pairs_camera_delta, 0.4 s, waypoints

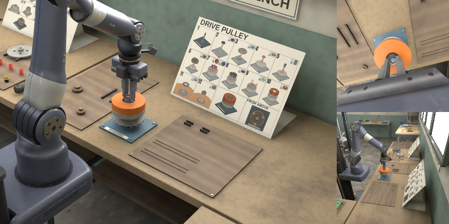R -126 -57 1694, -6 84 54, 79 36 -49, 18. Base. Camera 1000, 5 -84 -54

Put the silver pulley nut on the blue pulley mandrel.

position x=+0 y=+0 z=-1 rotation rx=-3.1 ry=+45.8 rz=+29.4 grip=-8 | base forward=+0 left=+0 turn_left=+0.0
